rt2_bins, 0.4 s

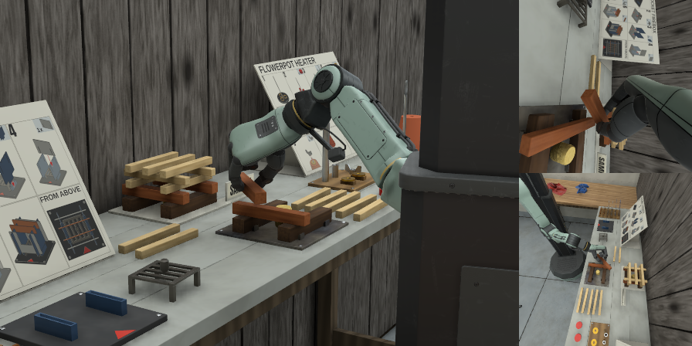R 476 488 104, 55 33 -77, -52 86 0, 7, tips 19 37 148, 21 71 150, 8 54 76, -13 52 67. Base. Camera -994 29 488, 93 28 -23, 29 -96 0

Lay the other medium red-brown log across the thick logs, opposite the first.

0 160 107 127 128 129 185 255 128 128 128 128 128 128 128 128 128 128 128 128 128 128 128
